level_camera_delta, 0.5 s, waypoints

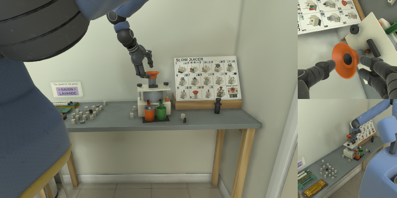R -7 149 949, 39 71 58, -39 70 -60, 49, tips 0 -37 177, 15 35 178, -15 35 178. Base. Camera 426, -1 33 94, 100 4 0

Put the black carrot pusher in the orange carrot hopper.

R580470490486515511488t500507499i500495500m500495500 B500500500
